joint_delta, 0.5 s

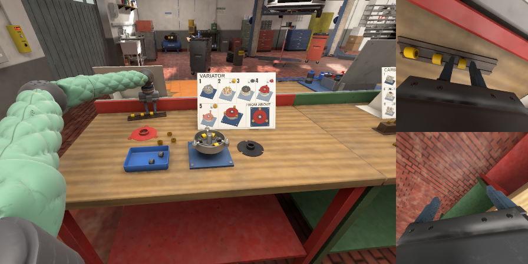R joints 114 78 -100 107 -81 102 -151, 661 -558 224, 0 0 -100, 0 100 0, 110. L joints 98 65 -106 63 -83 83 42, 828 790 33, 0 0 -100, 72 -69 0, 36. Torso joints 623. Head 31 32. Camera 138 47 503, 72 43 -54, 51 -86 0

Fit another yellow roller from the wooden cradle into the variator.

L499500500499501500499464 E500500
